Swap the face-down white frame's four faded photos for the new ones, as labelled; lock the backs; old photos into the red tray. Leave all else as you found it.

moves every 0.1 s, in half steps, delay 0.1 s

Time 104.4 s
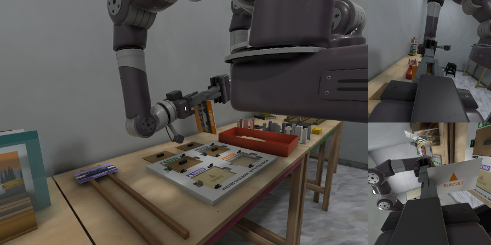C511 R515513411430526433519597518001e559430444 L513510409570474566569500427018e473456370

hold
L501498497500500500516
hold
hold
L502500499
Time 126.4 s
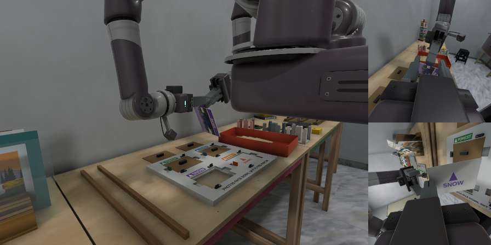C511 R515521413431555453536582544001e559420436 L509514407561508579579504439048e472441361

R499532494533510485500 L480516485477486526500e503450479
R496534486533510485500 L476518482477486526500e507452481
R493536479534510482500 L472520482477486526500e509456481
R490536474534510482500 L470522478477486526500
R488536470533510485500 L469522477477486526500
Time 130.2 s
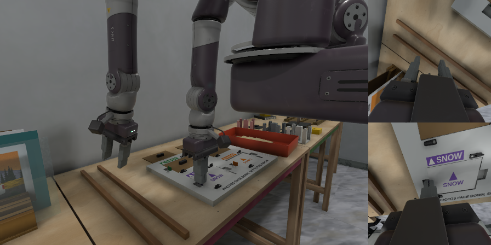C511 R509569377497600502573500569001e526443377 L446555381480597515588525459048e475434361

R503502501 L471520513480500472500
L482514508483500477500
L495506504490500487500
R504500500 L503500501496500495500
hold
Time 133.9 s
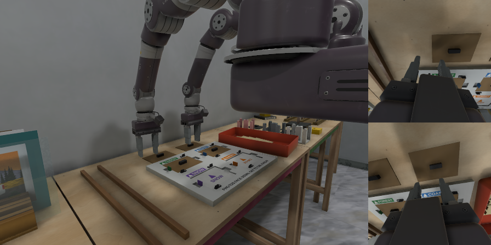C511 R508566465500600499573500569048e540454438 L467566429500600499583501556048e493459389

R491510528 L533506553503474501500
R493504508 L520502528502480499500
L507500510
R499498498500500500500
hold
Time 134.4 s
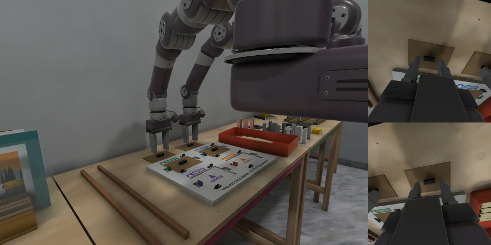C511 R506568471500600500573500569048e540458439 L473567439500600500573500569048e497465392

hold
hold
hold
R500498496 L500498496
hold
hold
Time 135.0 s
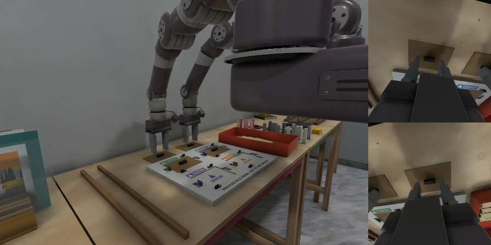C511 R506568471500600500573500569048e540458439 L473568439500600500573500569048e497464392

hold
R500504500 L500502500501498502500
R501508502 L500508500
R499516503 L500516500500498500500
R500522500 L498520501
R499520498 L500518500
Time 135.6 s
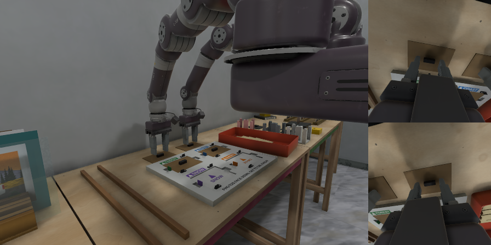C511 R506571471500600500573500569048e540462439 L473570440500600500572500570048e497469392

R499512498 L501514497
R502504499 L501506497
hold
hold
hold
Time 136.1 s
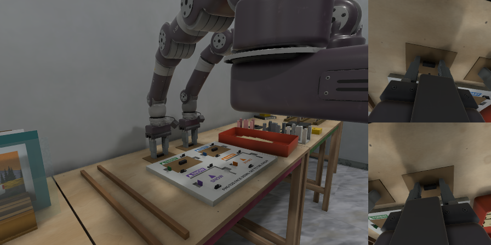C511 R506573471500600500573500569048e540464439 L473573440500600500572500570048e497471392

R501500497500500500475 L501498497500500500475
hold
hold
hold
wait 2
R501494497 L502494499
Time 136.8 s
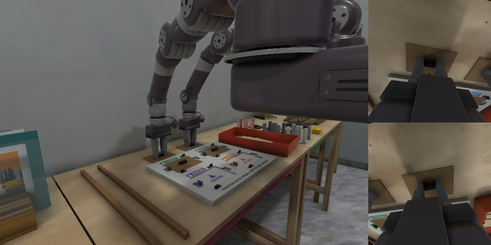C511 R506573471500600500573500569031e540464439 L473573440500600500572500570031e497471392

R501488497 L502486499
R501472497 L501472497
R503462497 L502460495
R509464491 L508464490
R518472481 L518474481
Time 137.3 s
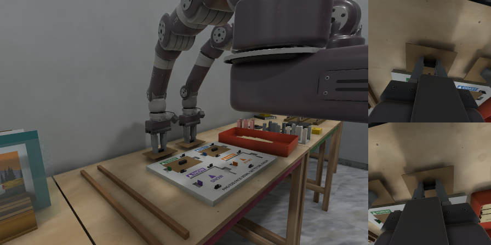C511 R506567471500600500573500569031e540457439 L473566439500600500572500570031e497463392

R535478462 L537480461
R555480442500500500500e500470496 L555480442e517426499
R570486426 L570486426
R579492418 L577494418
R581498417 L578498416
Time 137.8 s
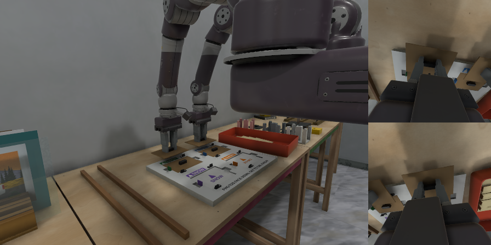C511 R521563455499600501573500569031e543442435 L488563424499600501572500570031e503445391

R581500417 L578500416
R579500418 L579500418
R579500418 L581500417499502498500
R579498418 L581500417
R577500418 L578502420
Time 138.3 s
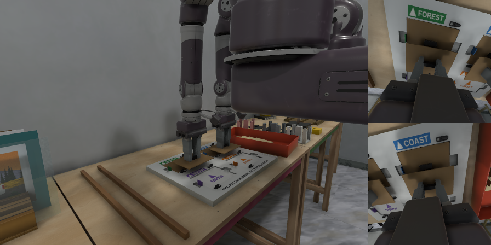C511 R542564433500600500573500569031e545436429 L510563402500600501572500569031e514437389

R565504431 L563506431
R550506446 L548508447
R532506465 L530506469
R517506484 L515506484500500500500
R506502493
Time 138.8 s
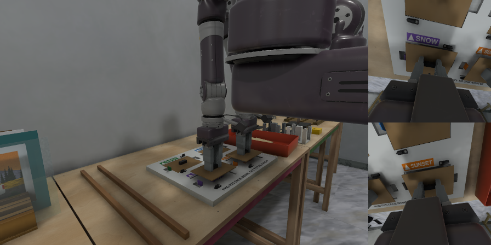C511 R554566421500600500573500569031e544439427 L521565390500600500572500569031e522438389

L501500497
hold
hold
R499510503505502502500 L499508498506500504500
R498518505512502503500 L495516498510500507500
R499516503510500502500 L495516498507500506500
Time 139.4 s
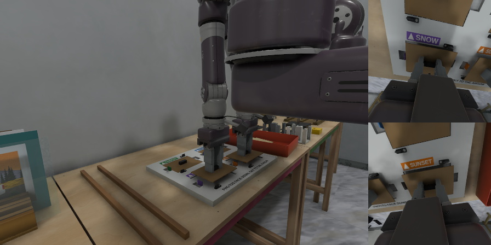C511 R554567421499600502573499568031e543442426 L521567390498600503572499569031e522440389

R498510501 L498512496
R499506498 L498506496
R500500496501500502500 L498500496
R501498493 L497500495
R500500491500500500500 L497500495
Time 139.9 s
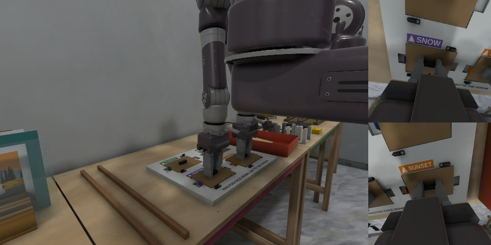C511 R553569421498600506573498568031e542444425 L520569389497600505572499569031e522442390

R500502491497500497500 L501498493
R500502496492500497500 L504500494
R500502500493500499500 L505502496497500497500
R501502502495500498500 L504502498494500496500
R501502502497500499500 L500502500496500495500
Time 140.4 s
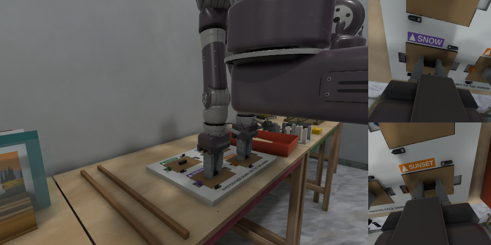C511 R553570420499600501573500568031e542444427 L520570389498600503572499569031e522442390

L499502498497500497500
L499500498
hold
hold
R501498497500500500510 L499500498500500500510
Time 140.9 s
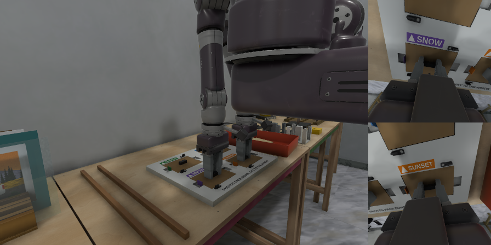C511 R553571420500600500573500568031e543444427 L520570389499600501572500569031e521443390

R501498497500500500509 L499500498499500498509
hold
hold
R500496500500498500500 L502496499501498502500
R499482498500484500500 L504480498500486500500
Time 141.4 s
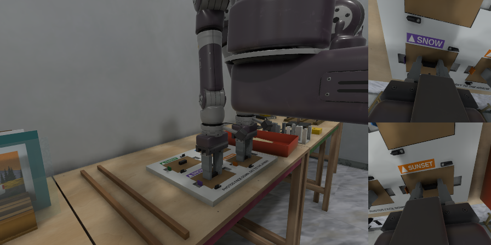C511 R553570420500600500573500569040e543444427 L520570389500600501572500570040e520443390

R501468497500472500500 L501466497500474500500
R501474497500480500500 L499474498500478500500
L501490497
hold
hold
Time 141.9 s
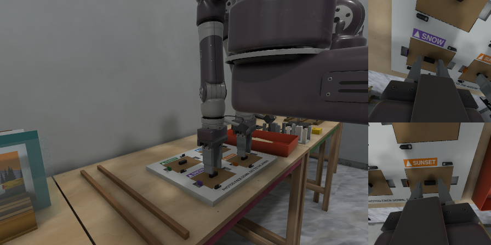C511 R553566420500600500563500578040e544440426 L520565389500600500562500579040e521438388

hold
hold
R490494502500482500475 L502496486500484500475
R476492509500466500500 L503494472500468500500
R455494516500462500500 L502494462500462500500
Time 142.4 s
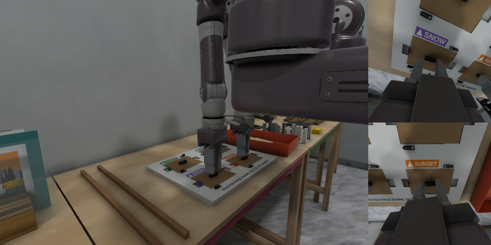C511 R551565421500600500553500585015e543438426 L521565386500600500552500585015e520438388

R439498521500462500500 L504498456500462500500
R434500524500460500500 L505500454500460500500
R435500526501460502500 L506502455500460500500
R444502521501462502500 L505502463500462500500
R457502516500458500500 L504502470498458501500
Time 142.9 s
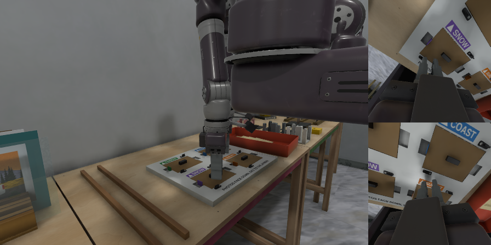C511 R534566428500600500519500598015e540438424 L522565375500600500518500598015e519439387

R477502508500436500500 L502502481499438503500
R492500502501414502500 L501500493501416502500
R499498498499406503500 L501498497500406500500
R502498499500408500500 L502500499500408500500
R502506499500432500500 L500506500500430500500
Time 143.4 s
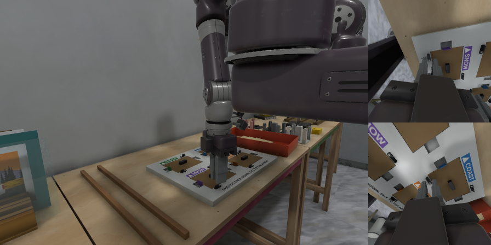C511 R531566429500600500446500584015e538439424 L522566373500600500447500585015e519440386

R501512497500460500500 L500512500500458500500
R501512497500482500500 L502514499501482502500
R502510499 L501512497
R502506499 L501506497500500500500
hold
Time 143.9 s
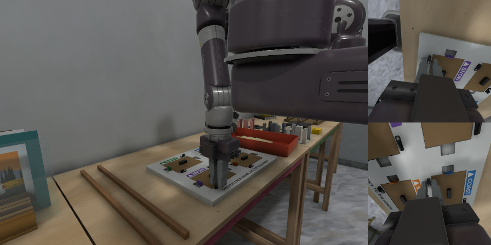C511 R531569429500600500431500572015e538442424 L522569373500600500431500573015e519443387

hold
R500498500500544500485 L500498500500544500485
R500498500500588500500 L500498500500588500500
R500500500502606499500 L500498500500604500500
R500500500502608499500 L502500499499606498500
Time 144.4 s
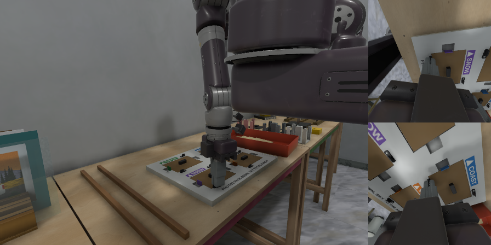C511 R531569429500600500476500597002e538442424 L522569373500600500476500597002e519443387

R503500501502606499500 L502500499499606498500
R502500499500606500500 L502500499499606498500
R502500499500606500500 L502500499501606497500
R502500499500598500500 L502500499501600497500
R502500499500562500500 L502500499499562498500
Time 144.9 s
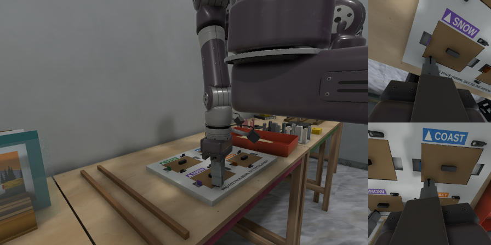C511 R531569430500600500567500574003e539442424 L522569374500600501566500575003e519443387

L501500497500522500500
R501500497
hold
R501500497500500500513 L501500497498500501513
hold
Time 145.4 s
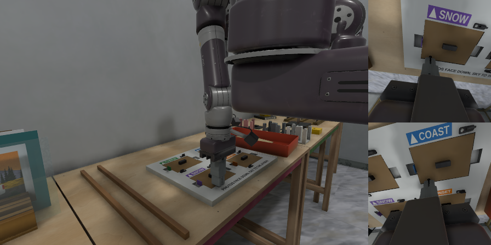C511 R531569430500600500574500567013e539442424 L522569373500600500573500568015e520443387

hold
hold
R501496497500498500500 L501496497500498500500
R501484497500484500500 L501484497500484500500
R500472500500470500500 L501472502500470500500
R501472511500464500500 L500472513500464500500
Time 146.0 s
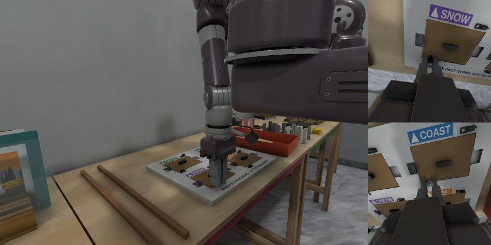C511 R531567430500600500568500573015e540439424 L522567373500600500568500574015e520440386

R499480527500462500500 L499480527500462500500
R495490557500460500500 L495492557501460502500
R495498584500460500500 L495500586501460502500
R494504597500462500500 L495504599500462500500
R493506596500462500500 L493506596500462500500
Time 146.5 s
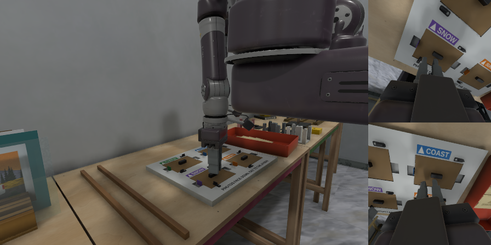C511 R530564444500600499538501593015e545440433 L521564388500600500537500593015e522437388

R493506580502462499500e510522546 L493508580500462500500e504518505
R494508560503458501500e505520535 L494508560501458502500e504520498
R499506531503436501500e507512519 L497504532503438501500e504512498
R500500509501414502500e503506505 L502502508503414501500
R499496498501404502500e500500500 L500498500501402502500
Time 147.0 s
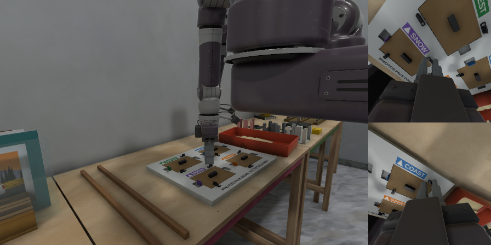C511 R529566461500600500489500599016e547444441 L519566405500600500489500599015e522440389

R500500496502406499500 L501500497501406502500
R501506497502428499500 L499506498501430502500
R499510498500458500500 L499510498500460500500
R500512500500482500500 L501512497500482500500
R499512498 L501512497502494499500
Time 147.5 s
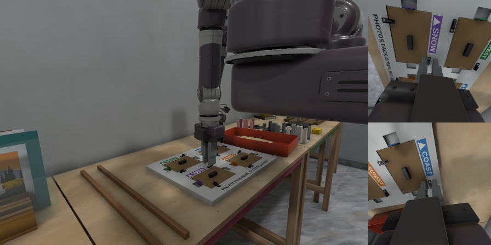C511 R529568461500600500432500574015e547446441 L519568405500600499433500574015e522442389

R501506497 L501508497
hold
hold
R501498497500544500484 L501498497500544500485
R501498497500588500500 L502498495500588500500
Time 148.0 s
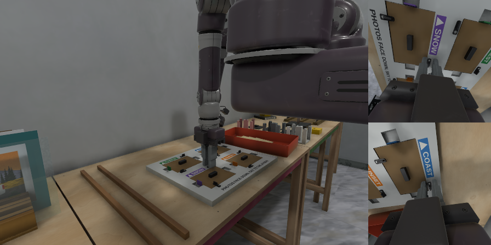C511 R529569461500600500435500576012e547447441 L520569405500600500435500576015e522443390

R501498497500604500500 L502498495500604500500
R500498496502604499500 L502498495500606500500
R500498496502606499500 L500498496499606498500
R500498496500606500500 L499498494499606498500
R500498496500606500500 L499498494501606497500
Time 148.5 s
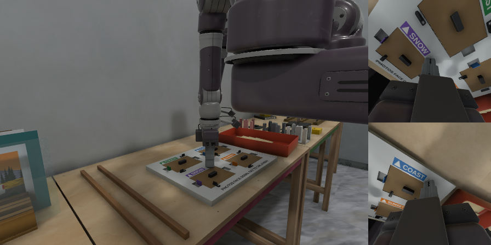C511 R529569460500600500525500597002e547446441 L520569404500600500526500597003e522443390

R498498496500600500500e498502501 L497498495499598498500e497500497
R498498496500562500500 L498498496499562498500
R500498496500522500500
hold
hold
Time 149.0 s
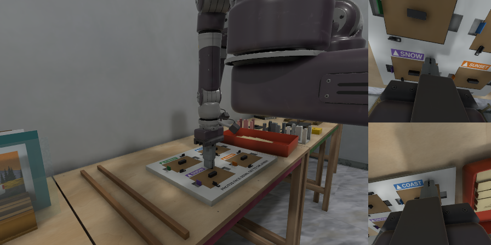C511 R529569460500600500574500567002e546446441 L519569403500600500574500568003e522443390

R501498497500500500513 L501498497500502500512
hold
R499498498
hold
R499496498500498500500 L501496497500498500500
R501484497500484500500 L501484497500484500500
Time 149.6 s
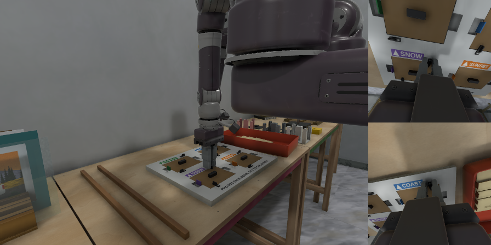C511 R529569460500600500574500567015e546446441 L519569403500600500574500567015e522443390

R503472497500470500500 L500472500500470500500
R510472489500464500500 L493474508500464500500
R520480477500462500500 L482482519500462500500
R543490454500462500500 L465490538500460500500
R566498432500460500500 L450496554501460502500
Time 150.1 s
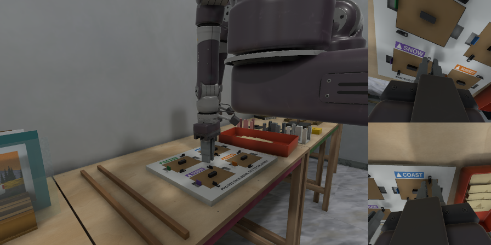C511 R532564457500600500551500586015e548439439 L517564406500600500551500586015e519439389

R577502423500460500500 L446498560499462503500
R577504423500462500500 L446500560500462500500
R566506432499462498500 L444502561500460500500
R549508449499458498500 L446506560501460502500
R526506470500436500500 L454508552501462502500
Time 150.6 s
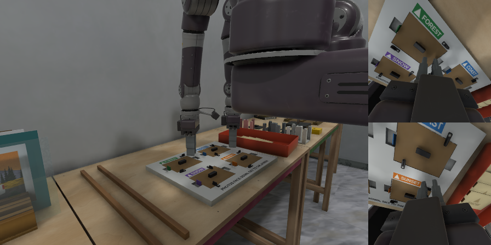C511 R551565438500600500516500599015e550438437 L502564423500600499516501599015e511446392

R508502490500414500500 L465508538501460502500
R501498497500404500500 L481504520501446502500
R501498497499406498500 L494500505503430501500
R501504497500430500500 L501498497503422501500
R499512498500458500500 L501498497501424502500
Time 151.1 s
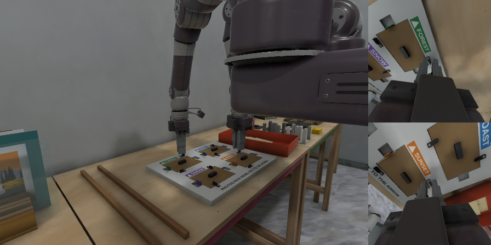C511 R553566436500600500442500582015e550439437 L495566430500600500465500594015e508450393

R500514500500482500500 L502504499501442502500
R502512499 L502512499500462500500
R501506497500500500500 L501514497500482500500
L499510498
L501506497
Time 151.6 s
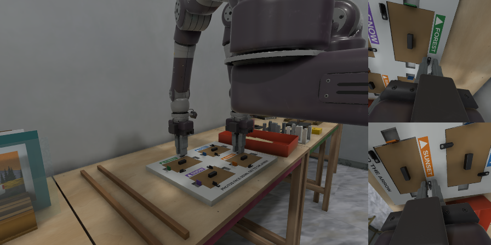C511 R553569436500600500432500573015e550442438 L496568430500600500432500573015e508453393

L501502497500500500500
hold
hold
R501498497500544500485 L500498496500544500485
R501498497500588500500 L502498495500588500500
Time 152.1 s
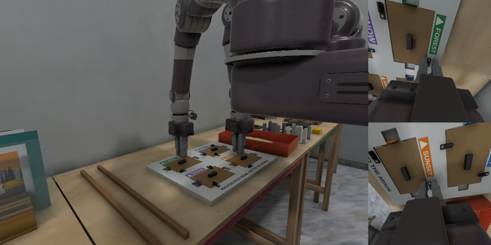C511 R553569436500600500442500581002e550442438 L496569430500600500442500581011e508453393

R502498495502604499500 L502498495502604499500
R502498495502606499500e493502503 L500498496502606499500e497500497
R500498496500606500500 L499498494499606498500
R500498496500606500500 L499498494499606498500
R500498496500606500500 L499498494499606498500
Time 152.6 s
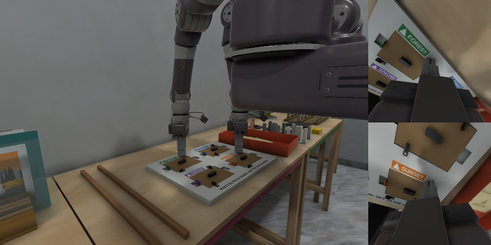C511 R553569435500600500535500594003e549442438 L496569429500600500535500594003e508453393

R500498496500600500500 L499498494499598498500
R500498496500562500500 L500498496499562498500
R501498497500522500500
hold
hold
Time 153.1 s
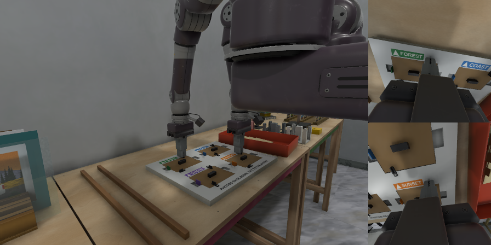C511 R553569435499600500574500567003e549442438 L495569429500600500574500567003e508453393

R501498497500500500513 L501498497500500500513
hold
hold
hold
hold
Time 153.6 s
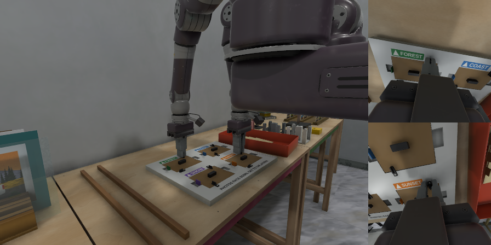C511 R553569434499600500574500567016e549442438 L496569429500600500574500568016e508453393

hold
R499496498500498500500 L499494498500498500500
R499484498500484500500 L499482498500486500500
R501472497500470500500 L500472496500470500500
R502472486500464500500 L502472486500462500500
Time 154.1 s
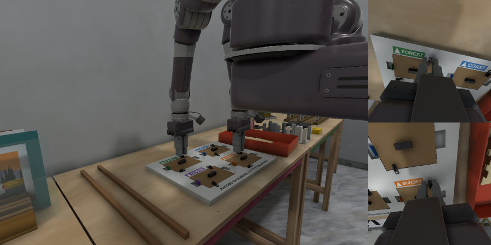C511 R553566434500600500566500575016e549439437 L495566428500600500566500575016e508450392

R504480470500462500500 L502480471500462500500
R506490440500460500500 L504490441500462500500
R505498416500460500500 L505498414500460500500
R505502405500462500500 L504502403500460500500
R505504405500462500500 L505504405500462500500
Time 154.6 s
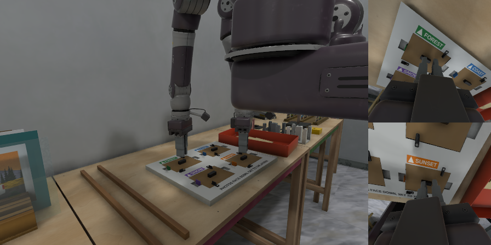C511 R553564418500600500535500594016e541438425 L496564412500600501534500594016e506441387

R506508418500462500500 L504508419498462501500
R507510438498458501500 L504510437498458501500
R504506465498436501500 L504506465498438501500
R501502488498414501500 L503500488498414501500
R501500497498404501500 L500498500500404500500
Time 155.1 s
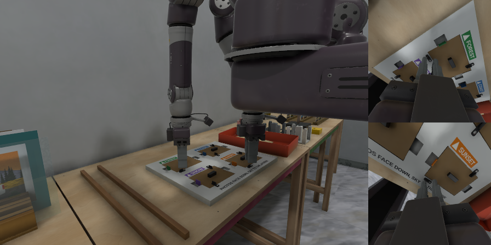C511 R554566404500600500481500598016e534442411 L497566398500600500481500598016e504440384

R502500499500406500500 L501500502500406500500
R502504499500430500500 L502506499500430500500
R500510500500458500500 L502510499501458502500
R500514500500482500500 L502512499501482502500
R502512499 L502512499500496500500
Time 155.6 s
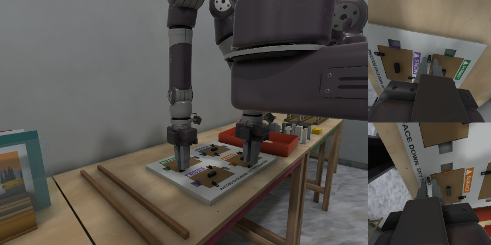C511 R554568404500600500433500574016e534444411 L497568398500600500433500574016e504442384

R502506499
L501502497500500500500
hold
hold
R499500498500544500484 L500498500500544500484
R499500498500588500500 L500498500500588500500
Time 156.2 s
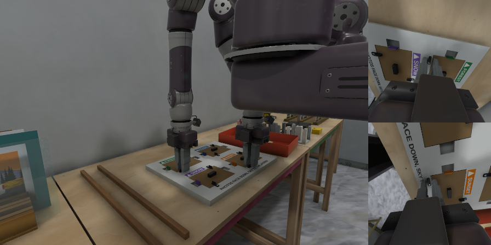C511 R554569404500600500436500577016e534446411 L497569398500600500435500576016e503443385

R502498499502604499500 L501498502500606500500
R502498499502606499500 L501498502499608498500
R502498499500606500500 L503498501499606498500
R502498499500606500500 L503498501502606499500
R502498499500606500500 L502498499502606499500
